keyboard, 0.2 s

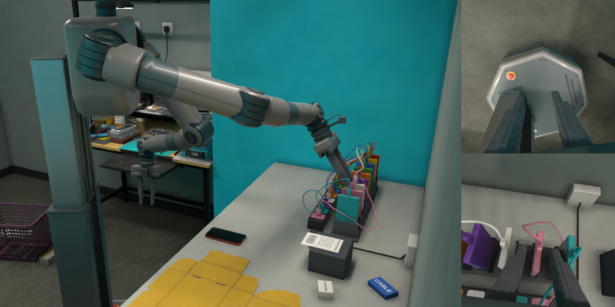R 403 595 1352, 50 83 -25, -44 0 -90, 36. L -380 869 1730, -2 97 -23, 100 0 -10, 40. Base. Camera 1605, 0 35 94, 100 0 0

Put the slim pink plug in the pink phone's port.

R> a23 r33 w13
